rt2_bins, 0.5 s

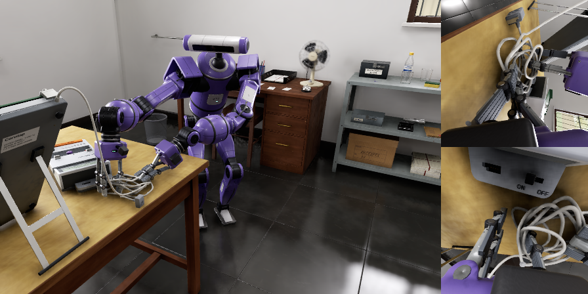R 777 -569 794, 25 -12 -96, -32 93 -20, 44. L 718 -456 788, 40 -81 -44, 20 -39 90, 0. Camera 1815 -474 1376, -88 26 -40, 28 96 1

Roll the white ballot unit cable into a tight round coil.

0 122 148 129 134 136 134 169 128 128 128 128 128 128 255
